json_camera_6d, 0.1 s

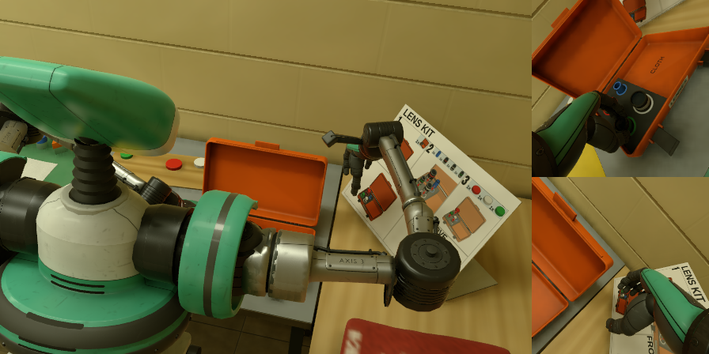R 201 7 1270, -5 80 60, -5 -61 79, 60, tips 15 9 125, 21 84 125, 4 84 125, -12 85 122, -27 87 109. L -164 152 1277, -6 79 61, -62 45 -64, 21, tips 16 -29 124, 25 -66 125, 6 -65 125, -10 -43 56, -22 -42 51. Base. Camera 950, 5 -79 -60
{"right": {"position": [0.201, 0.007, 1.270], "rotation": [-0.998, -0.015, -0.069, -0.045, -0.605, 0.795], "gripper": 0.060, "thumb": [0.015, 0.009, 0.125], "index": [0.021, 0.084, 0.125], "middle": [0.004, 0.084, 0.125], "ring": [-0.012, 0.085, 0.122], "little": [-0.027, 0.087, 0.109]}, "left": {"position": [-0.164, 0.152, 1.277], "rotation": [0.784, 0.414, -0.463, -0.619, 0.451, -0.643], "gripper": 0.021, "thumb": [0.016, -0.029, 0.124], "index": [0.025, -0.066, 0.125], "middle": [0.006, -0.065, 0.125], "ring": [-0.010, -0.043, 0.056], "little": [-0.022, -0.042, 0.051]}, "base": [0.000, 0.000, 0.000]}

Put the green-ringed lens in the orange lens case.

{"right": {"position": [0.201, 0.007, 1.270], "rotation": [-0.998, -0.015, -0.069, -0.046, -0.605, 0.795], "gripper": 0.060, "thumb": [0.015, 0.009, 0.125], "index": [0.021, 0.084, 0.125], "middle": [0.004, 0.085, 0.125], "ring": [-0.012, 0.085, 0.122], "little": [-0.028, 0.087, 0.109]}, "left": {"position": [-0.164, 0.156, 1.280], "rotation": [0.784, 0.413, -0.464, -0.619, 0.451, -0.643], "gripper": 0.006, "thumb": [0.019, -0.057, 0.113], "index": [0.022, -0.050, 0.120], "middle": [0.006, -0.050, 0.118], "ring": [-0.010, -0.043, 0.056], "little": [-0.022, -0.041, 0.052]}, "base": [0.000, 0.000, 0.000]}
